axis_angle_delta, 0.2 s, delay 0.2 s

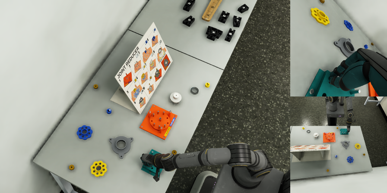R 518 188 39, 0 0 -100, 99 -17 0, 0, tips 13 31 104, 18 41 105, 3 45 105. Base. Camera 342 688 1598, 20 -47 -86, -89 -46 4

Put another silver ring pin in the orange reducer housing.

position: 0.0 -0.1 3.8; thumb: 0.0 0.4 -0.1; index: 0.0 0.1 0.0; middle: 0.1 -0.2 0.0
base: 0.0 0.0 0.0
